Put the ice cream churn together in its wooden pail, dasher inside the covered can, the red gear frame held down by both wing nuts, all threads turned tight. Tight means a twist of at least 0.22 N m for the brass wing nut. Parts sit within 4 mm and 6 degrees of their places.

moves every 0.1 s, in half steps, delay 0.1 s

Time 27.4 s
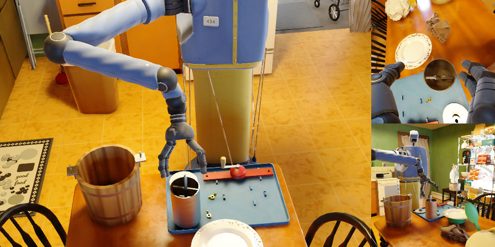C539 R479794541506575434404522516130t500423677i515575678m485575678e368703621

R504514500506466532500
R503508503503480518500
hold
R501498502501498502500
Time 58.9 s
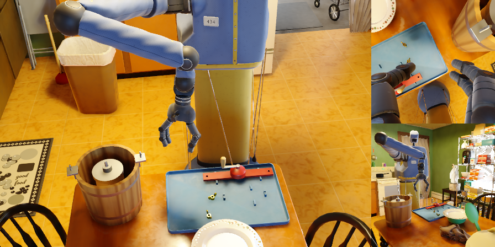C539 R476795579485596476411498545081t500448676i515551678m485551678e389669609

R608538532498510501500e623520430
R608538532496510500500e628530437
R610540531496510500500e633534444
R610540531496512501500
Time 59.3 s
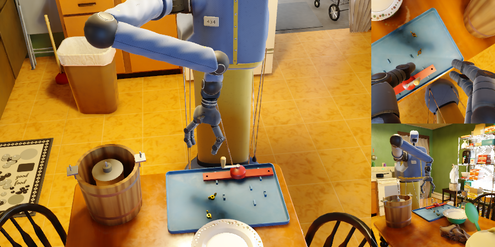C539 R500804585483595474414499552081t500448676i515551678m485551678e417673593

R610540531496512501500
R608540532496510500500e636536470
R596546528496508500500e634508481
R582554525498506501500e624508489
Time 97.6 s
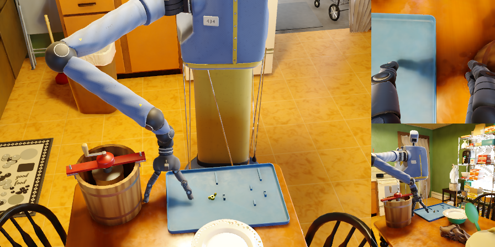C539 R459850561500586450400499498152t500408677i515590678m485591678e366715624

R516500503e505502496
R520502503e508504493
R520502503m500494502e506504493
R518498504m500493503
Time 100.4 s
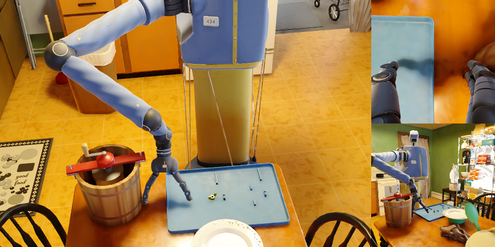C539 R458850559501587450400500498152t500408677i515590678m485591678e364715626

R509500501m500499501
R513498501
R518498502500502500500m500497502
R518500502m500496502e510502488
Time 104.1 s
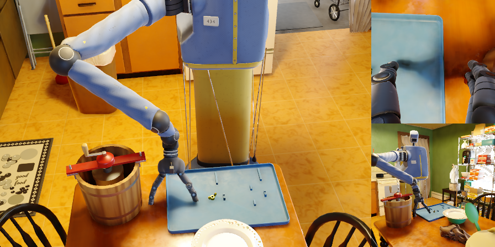C539 R464851559500587450400498498152t500408677i515590678m485591678e370716619

R501500474499492496500
R503498467499490496500
R504500464499490496500m500496502
R503498463499490498500m500495502
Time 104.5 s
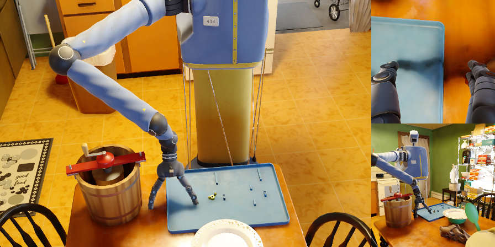C539 R464851553503587450400499492152t500408677i515590678m485593677e370716620

R502498465501488497500
R501498463500490496500m500494503
R502498465499490496500
R503500463499488496500e500496500
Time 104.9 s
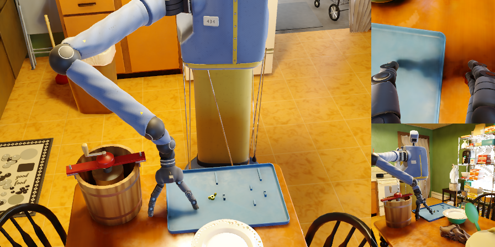C539 R464851546506587451401499486152t500408677i515590678m485592678e371715619

R503500463499488496500m500494502e502496499
R501500463499490498500
R503500467501490497500
R503500467500490496500
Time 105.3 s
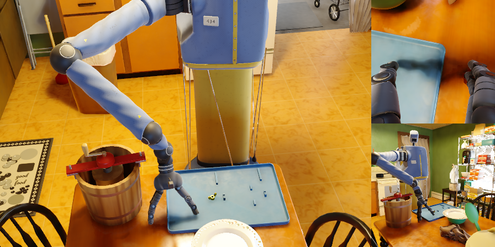C539 R465851537509587451402498479152t500408677i515590678m485590679e373713617

R501500468500490496500
R502500476499492496500m500496501
R503500484499494496500
hold
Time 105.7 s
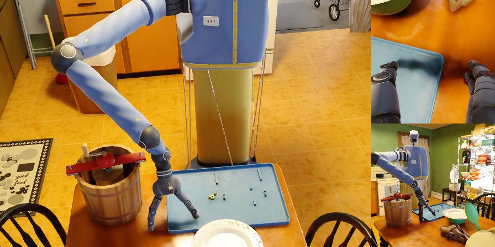C539 R465851531512587451404499473152t500408677i515590678m485589678e374713616

R500500500501498497500m500497501
Rm500498501
hold
Rm500499501
R501496502
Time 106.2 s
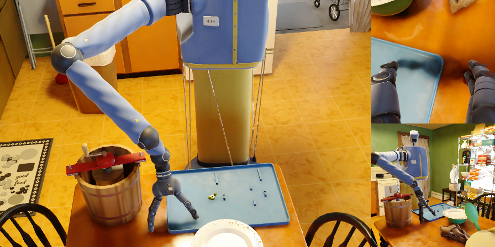C539 R465851531513587452404499472152t500408677i515590678m485589678e374713616

R501490502
R501480502m500499500
R501470502t500504500i500496500m500497500
R501466502502502499500t500512500i500488500m500490499
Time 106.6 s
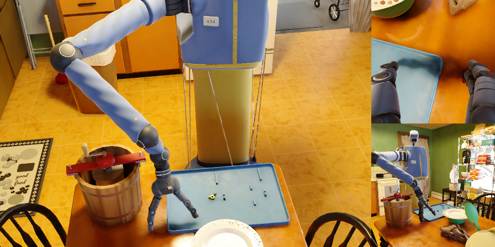C539 R464849531514587452404500472152t500408677i515590678m485588679e373712617

R498468501504504500500i500488500
R491478499509506501500t500510500i500489500m500491499
R485488495513508501500t500508499i500489499m500490499
R481494494515510501500t500507500i500489500m500489500
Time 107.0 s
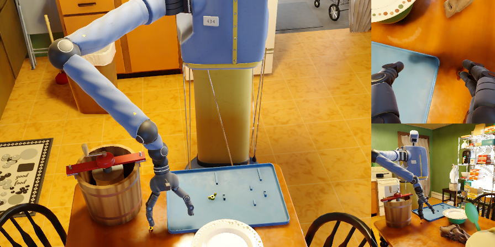C539 R463844531512589456403501475132t500421677i515576678m485576678e372708617

R479496495518512502500t500506500i500489500m500489500
R477498496518514502500t500507500i500488500m500488500
R479498495518514502500t500507500i500488500m500489500
R477498496518512504500t500508500i500488500m500489500
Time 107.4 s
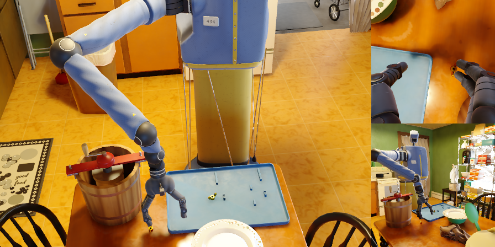C539 R457844529508594466401503485109t500430677i515561678m485561678e375706615

R479498495518512504500t500508500i500488500m500488500
R479498495518512502500t500509500i500488500m500488500
R477498496516512503500t500509500i500488500m500488500
R477498496517514504500t500510500i500488500m500488500
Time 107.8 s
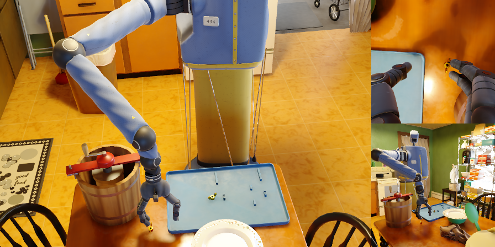C539 R452844528505597478400504494085t500440677i515547678m485548678e379705611

R479498495518514504500t500509500i500488500m500488500
R478498493518512502500t500510500i500488500m500488500
R478498493518512502500t500511500i500488500m500488500e529500481
R479498495516510503500t500512500i500488500m500487500e531500475
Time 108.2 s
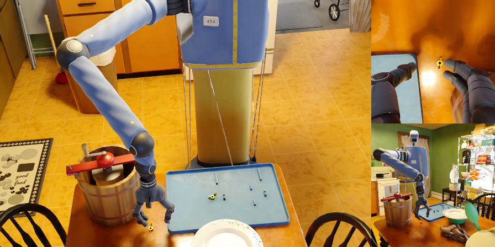C539 R447845527502600490400502505059t500452677i515532678m485534678e383705608

R483498496514510503500t500512500i500495500m500494500
R487498500510508503500t500513500i500494500m500494500
R494496500505504502500t500513500i500497500m500496500
Rt500502499i500498499m500498499
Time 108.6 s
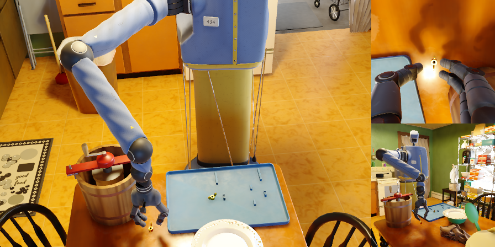C539 R443845527500600499401500511034t500467677i515524678m485524678e388704605

Rt500507497i500493498m500493498
R501498502500500500500t500505500i500499500m500499500
Rt500508498i500496499m500496499
Rt500514496i500491497m500490497
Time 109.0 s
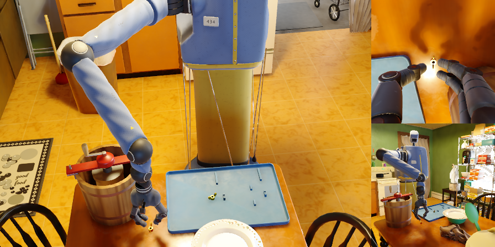C539 R443845527500600500401500511022t500475676i515519677m485520677e388704604

R503496501t500501501i500502501m500502501
hold
Rt500494503i500507502m500507502
R501498502t500496501i500505501m500505501
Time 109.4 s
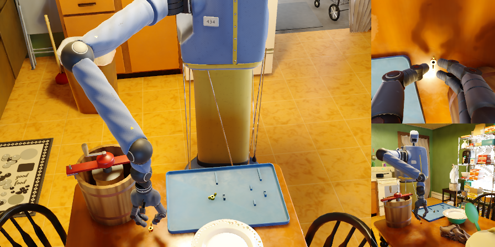C539 R443845526500600500401500511019t500478676i515520678m485520678e388704604

R503504501t500497500i500503500m500503500
R503512501
R503522501
R503528501
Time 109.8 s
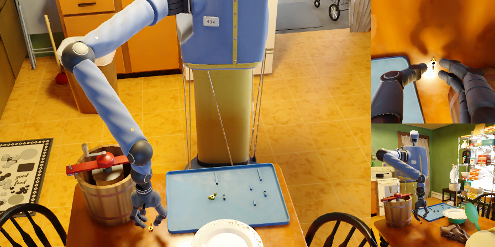C539 R443847526500600500401500511026t500475677i515523678m485523678e389705604

R503530503
R503528503
R503520501
R503510501
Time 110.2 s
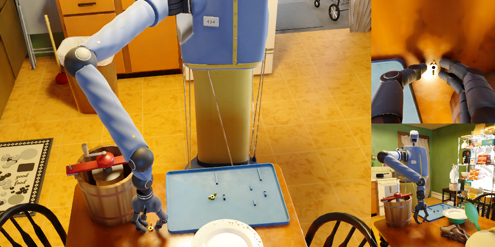C539 R443854526500600500401500511026t500475677i515523678m485523678e390710603

R501504502
hold
Ri500501500
hold
Rt500504500i500497500m500497500
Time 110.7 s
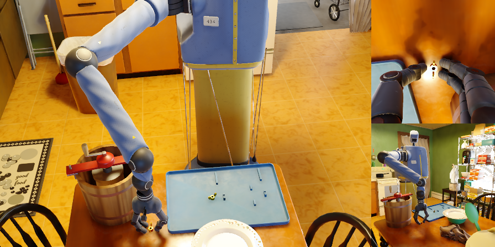C539 R443854526500600500401500511026t500475676i515523678m485523678e391711603

R501500504t500505500i500496500m500496500
hold
Rt500505500i500496500m500496500
R501500502t500505500i500496500m500496500
Rt500505500i500496500m500496500
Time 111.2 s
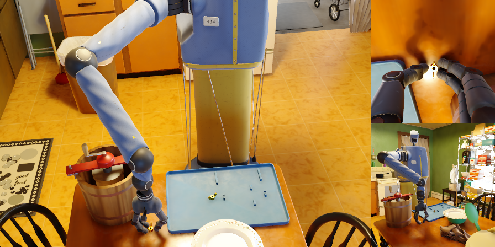C539 R443854526500600500401500511018t500479677i515519678m485519678e390711603

R501500504t500505500i500496500m500496500
Rt500505500i500496500m500496500
Rt500501500i500496500m500496500
Ri500496500m500501500
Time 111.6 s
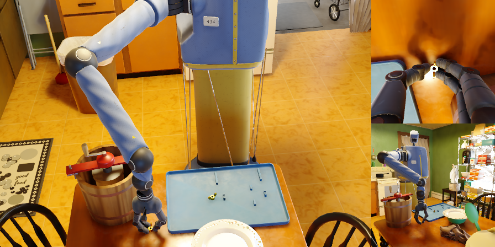C539 R443854526501600500401501511010t500483677i515515678m485515678e390710603

R500498504t500503499i500499500m500499500
R501494504t500507498i500499499m500497499
R501482504t500509497i500497499m500494498
R503464501t500509497i500495498m500493497
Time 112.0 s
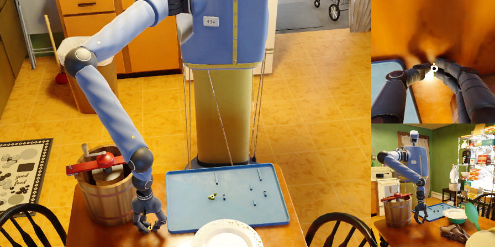C539 R443854526500600500401500511008t500484677i515513678m485516678e390710603

R503438501m500492497
R503416501
R501396502
R501384502i500495498
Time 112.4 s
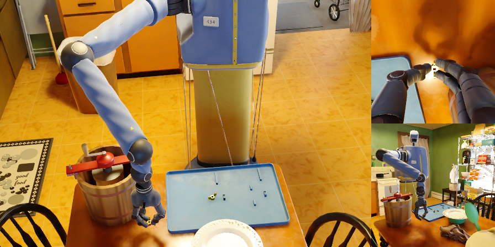C539 R443843526500600499401500511006t500485677i515513678m485515678e387703605

R501378504e493432509
R501378508
R498382518503504501500
R497388531503508501500
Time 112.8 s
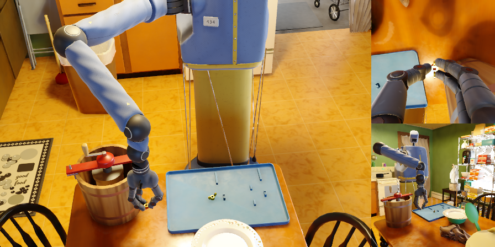C539 R443818527500600499401500511006t500485677i515513678m485515678e383689609

R494400552503514501500
R493412571502518499500
R490426587502522499500
R486434599502526499500e445474559
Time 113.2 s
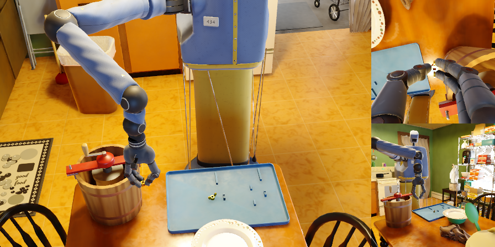C539 R441796537500600499402500521006t500485677i515513678m485515678e375678618

R486442606503528501500
R487446607504526500500
R489456596504524500500e460468558
R491462578502520499500e477446552
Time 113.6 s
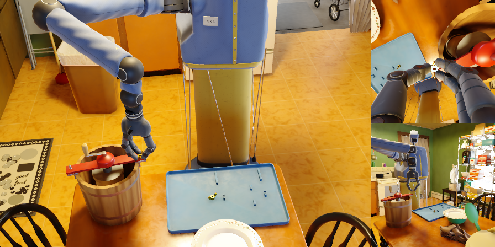C539 R438784559500600499408500539006t500485677i515513678m485515678e362673632

R495474555502514499500e486454537
R499482537504510500500e493476520
R500492517e496490508
Re499498503
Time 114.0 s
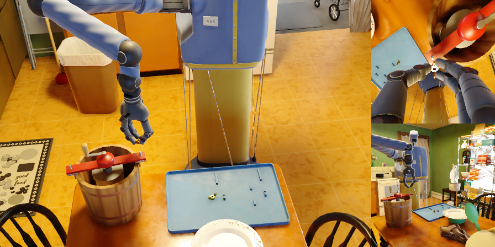C539 R436778571500600499413500550006t500485677i515513678m485515678e358664640

hold
hold
hold
hold
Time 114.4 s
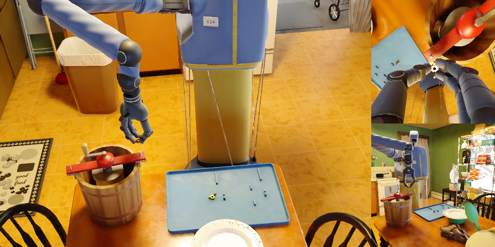C539 R436778572500600500413500550006t500485677i515513678m485515678e359663641

R503496503
R505496502
hold
R503496503
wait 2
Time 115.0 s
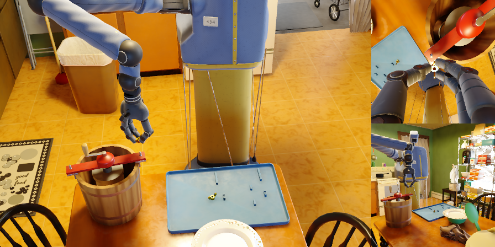C539 R436778572500600500413499550006t500485677i515513678m485515678e359663640

R502502499
R502510495
R502522489499500498500
R503528484
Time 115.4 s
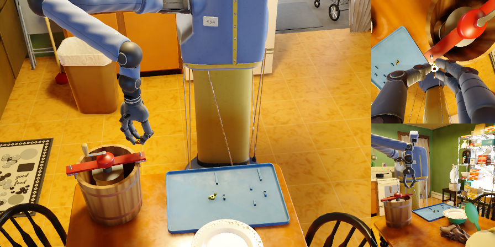C539 R437780571500600500413500550006t500485677i515513678m485515678e359664640

R501528487
R503522490498500501500
R503516497
R503506501
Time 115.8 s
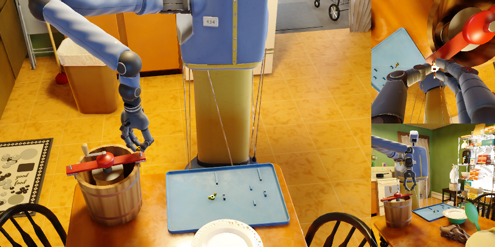C539 R436786568500600500413500550006t500485677i515513678m485515678e360667637

hold
hold
hold
R503498501
R504500500
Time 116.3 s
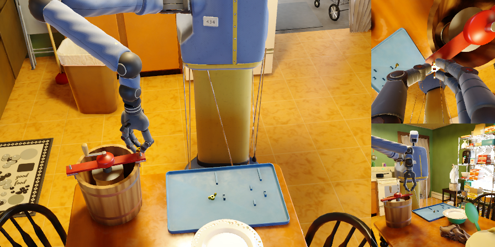C539 R436787568500600500413500550006t500485677i515513678m485515678e360668637

R504504500
R503508501
R501508502
R501506504
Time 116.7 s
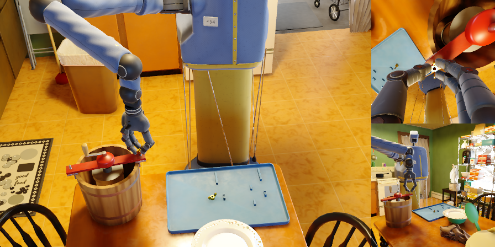C539 R437788567500600500413500550006t500485677i515513678m485515678e360669636

Re500500500
R503498501
hold
hold
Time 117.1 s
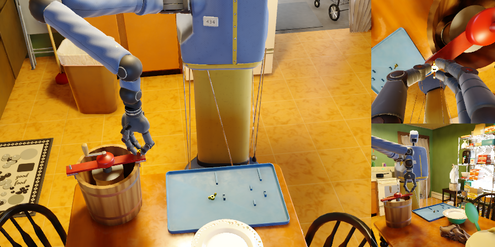C539 R437789568500600500413500550006t500485677i515513678m485515678e360668636

R503502501t500510496i500493497m500490496
R503506501i500492497
R503504501t500503499i500498499m500497499
R503500501t500499500i500501500m500501500
Rt500498500i500503500m500503500
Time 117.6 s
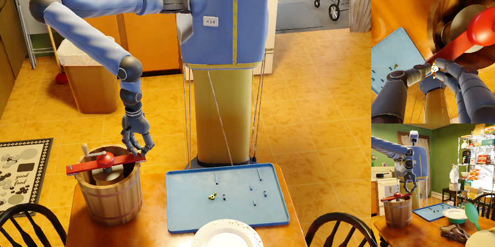C539 R437790568500600500413500550006t500485677i515512677m485515678e360669636

Rt500497500i500504500m500504500
Rt500496500i500505500m500504500
Rt500488500i500512501m500511500
Rt500487500i500513501m500512500
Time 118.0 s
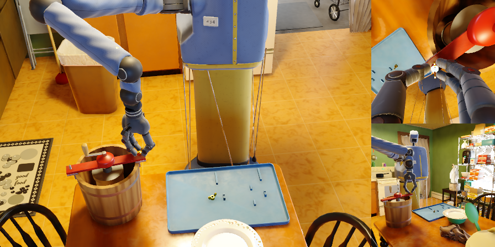C539 R437791567500600500413500550014t500482677i515516678m485519678e360669636

Ri500510500m500508500
hold
hold
Ri500501500
